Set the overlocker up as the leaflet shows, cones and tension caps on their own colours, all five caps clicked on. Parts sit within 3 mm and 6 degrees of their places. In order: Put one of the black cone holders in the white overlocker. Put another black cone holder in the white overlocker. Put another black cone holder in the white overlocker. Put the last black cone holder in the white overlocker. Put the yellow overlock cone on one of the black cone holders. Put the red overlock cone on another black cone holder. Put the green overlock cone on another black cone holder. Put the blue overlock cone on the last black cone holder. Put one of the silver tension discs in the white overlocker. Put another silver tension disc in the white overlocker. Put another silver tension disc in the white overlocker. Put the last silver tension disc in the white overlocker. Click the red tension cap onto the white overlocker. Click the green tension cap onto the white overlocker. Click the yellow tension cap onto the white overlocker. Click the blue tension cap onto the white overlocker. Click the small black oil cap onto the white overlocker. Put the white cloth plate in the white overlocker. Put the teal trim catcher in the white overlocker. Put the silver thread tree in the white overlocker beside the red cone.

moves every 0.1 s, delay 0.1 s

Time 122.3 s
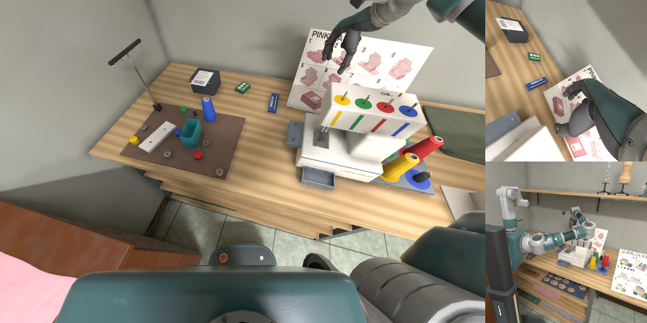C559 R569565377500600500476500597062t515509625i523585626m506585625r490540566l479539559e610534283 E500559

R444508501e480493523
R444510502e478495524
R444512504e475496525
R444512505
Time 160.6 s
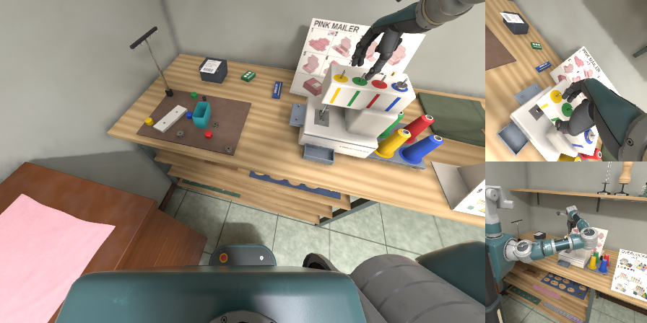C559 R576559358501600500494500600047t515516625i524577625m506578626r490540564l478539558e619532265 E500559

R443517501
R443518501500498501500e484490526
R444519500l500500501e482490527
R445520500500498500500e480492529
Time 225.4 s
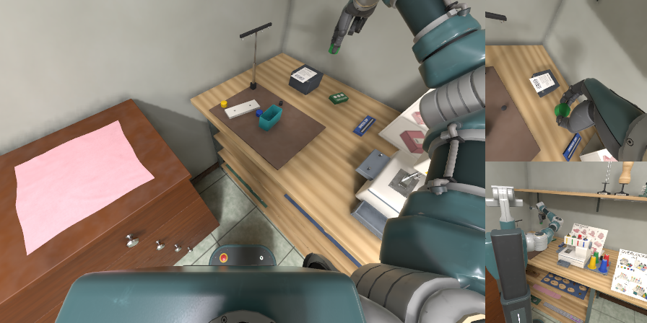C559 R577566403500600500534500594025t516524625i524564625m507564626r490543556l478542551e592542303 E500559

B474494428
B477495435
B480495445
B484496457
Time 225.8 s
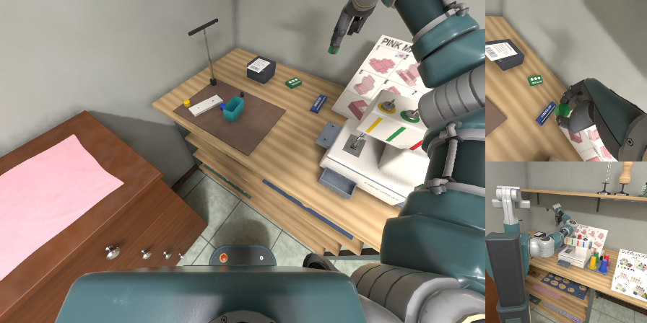C559 R577566404500600500534500594025t516524625i524564625m507564626r490543556l478542551e591542304 E500559

B490497472
B496499487
hold
hold
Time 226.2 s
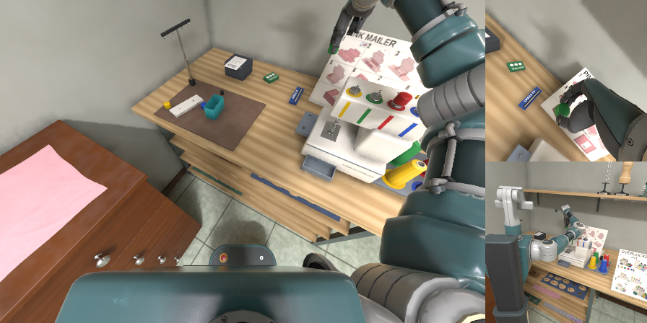C559 R577566404500600500534500594025t516524625i524564625m507564626r490543556l478542551e591542305 E500559

hold
hold
R502495487 B500500500
R503491477
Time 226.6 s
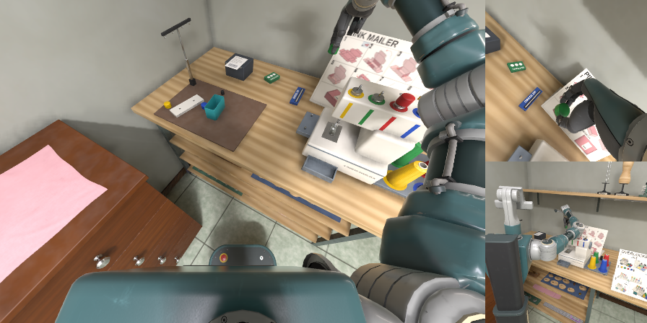C559 R577566403500600500534500594025t516524625i524564625m507564626r490543556l478542551e591542303 E500559

R507485464
R509481455
R512480449500501500500
R513480448t500512497i499495499m499495498e528497467
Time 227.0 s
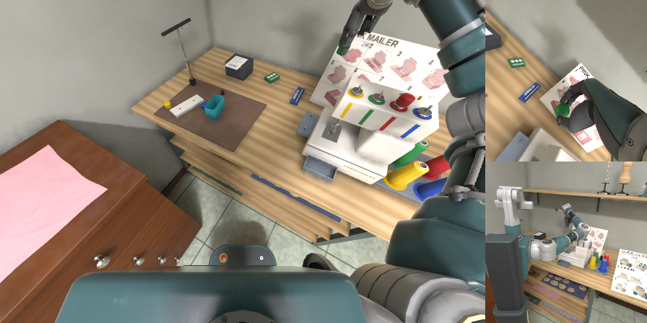C559 R580561390500600500534500594025t516524625i524564625m507564626r490543556l478542551e601542295 E500559

R514481447t501514497m499494498e527497464
R514483447i499494499e525500463
R514487449i499494498e522503464
R514491452i499493498m500493498e520504463
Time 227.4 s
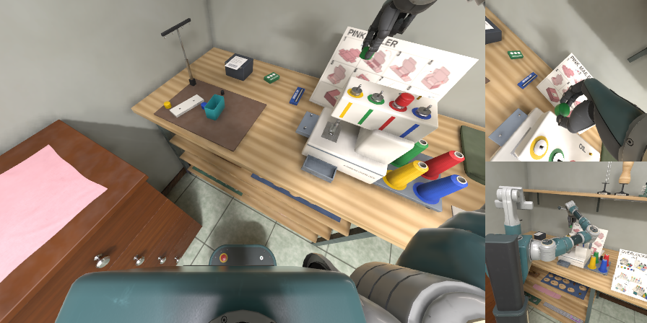C559 R586553369500600501535499594024t516525624i524564626m506564626r490543556l478542551e613542280 E500559

R512499457e517506465
R509506463e515506465
R506514473
R504516481t500509498i499496499m500495498
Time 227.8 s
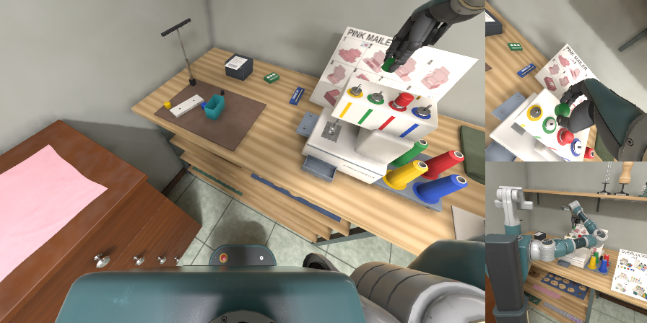C559 R591553352500600500535500594024t516525625i524564625m506564626r490543556l478542551e620544266 E500559

R502515490
R500511496
R499506498
hold
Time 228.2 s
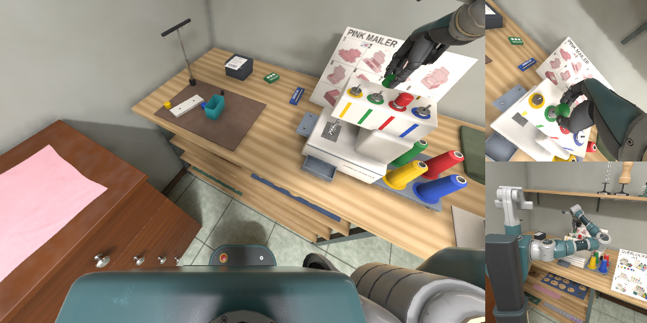C559 R593559347500600500534500594025t516525625i524564626m507564626r490543556l478542551e623546259 E500559

hold
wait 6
R498500500
hold
hold
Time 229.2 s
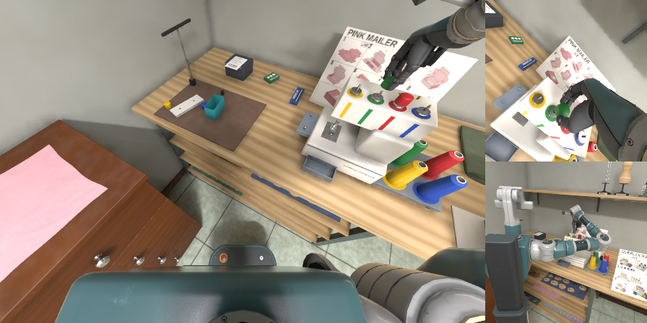C559 R593559347500600500534500594025t516525625i524564626m507564626r490543556l478542551e623546259 E500559

hold
R499503500
R498507501
R498508500
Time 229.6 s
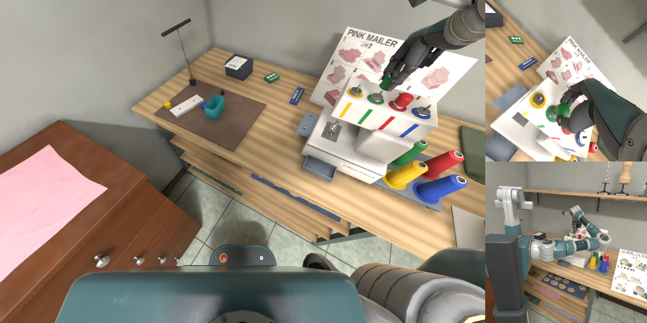C559 R593560347500600500534500594025t516525625i524564626m507564626r490543556l478542551e623546259 E500559

R499507499
R499507499
R499506499
R499505499
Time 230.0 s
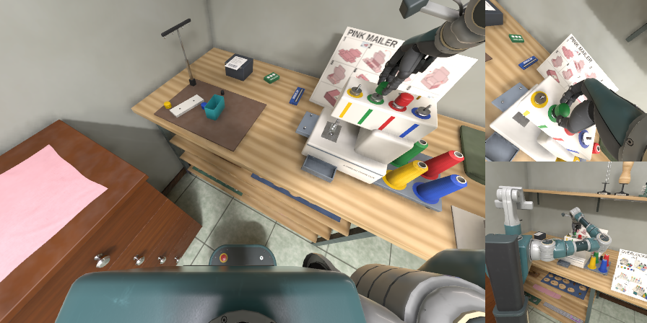C559 R593564348500600500534500594025t515524625i524564626m507564626r490543556l478542551e623547258 E500559

R499504499
hold
hold
hold
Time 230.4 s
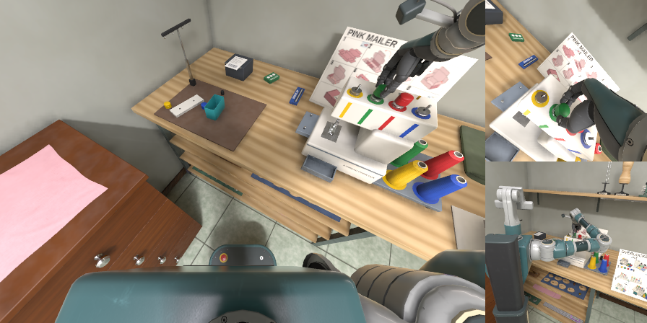C559 R593565348500600500535500594025t515524625i524564626m507564626r490543556l478542551e623547257 E500559

R498501499t500505499i500498499m500498499
Rt501500500i500499500m500499500
R499500499t500499500i500501500m500501500
R499497499t500499500i500502500m500502500
R499494499t500498500i500503500m500503500
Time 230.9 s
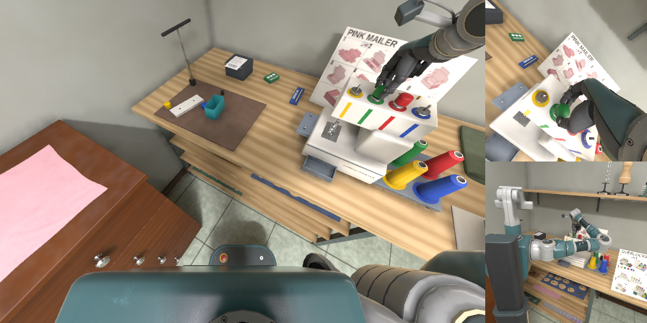C559 R593566348500600500534500594027t516523625i524564626m507565626r490543556l478542551e623547257 E500559

R498491499t500498500i500503500m500503500
R498488500t500493500i500510500m500510500r500500503l500498502
R500487503t500492500i500511500m500511500r500499504l501498503
R503490512t500495500r500498507l501498506
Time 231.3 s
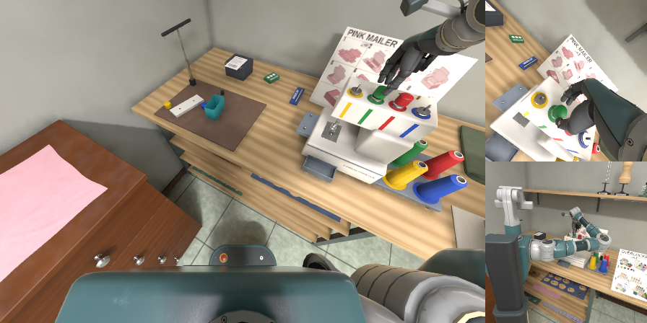C559 R593562348500600500534500594039t515518625i524572626m507572626r490542558l478541552e623547259 E500559

R506494519
R506499517r500501503
R503503510t500501500r500500502l500500502
R501505503r500500502l500500502
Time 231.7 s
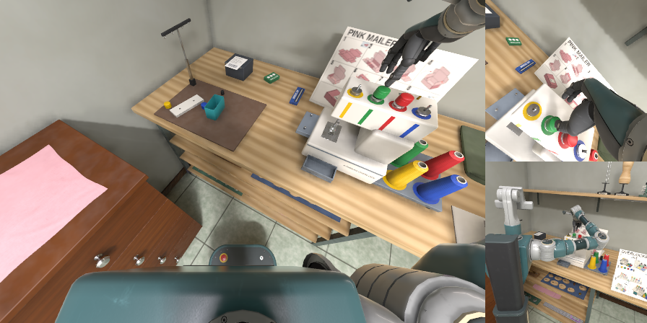C559 R595560354500600499534501594048t515515625i524578626m507578626r490541563l479539557e621546264 E500559

R499507500r500499502
R499510499
R499513499
R499518499
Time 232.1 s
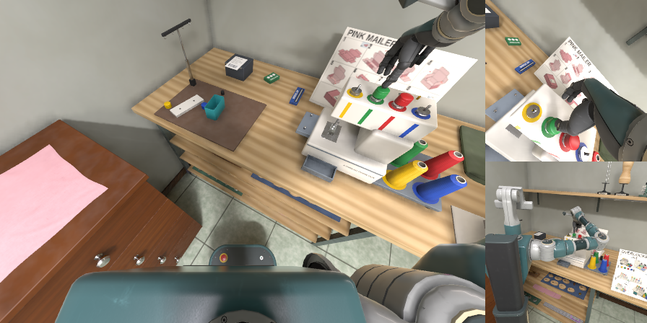C559 R595563356500600500534500594047t515516624i524578626m507578626r490541566l479539559e621547264 E500559

R500521500t500499500m500500499
R501522500
R501521501
R501514501t500497502
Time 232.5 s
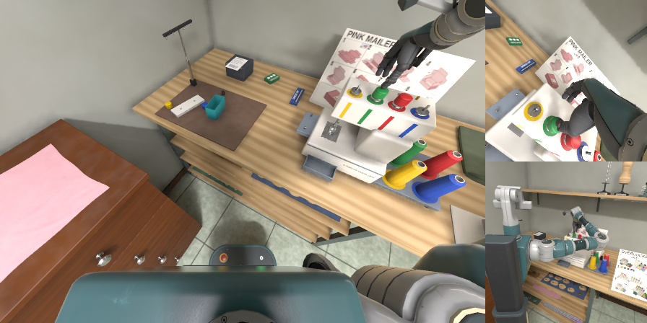C559 R596563356499600500534501594046t515518623i524578626m507578625r490541566l479539559e622547265 E500559

R501506502t500496502
R501498501
R499493498
R495491490
